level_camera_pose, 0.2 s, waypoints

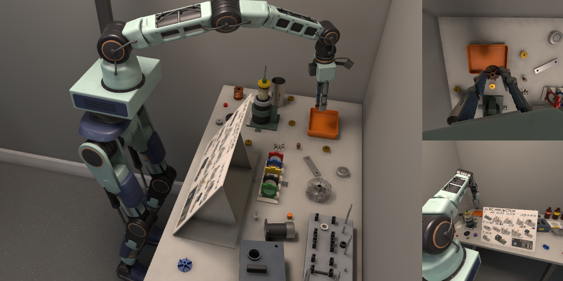R 402 977 1313, 10 100 1, 4 0 -100, 38. Base. Camera 1109, 0 66 75, 100 0 0
R600744578510600501504500400038 B500500500

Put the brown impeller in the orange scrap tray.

R600752578511599501503500400029
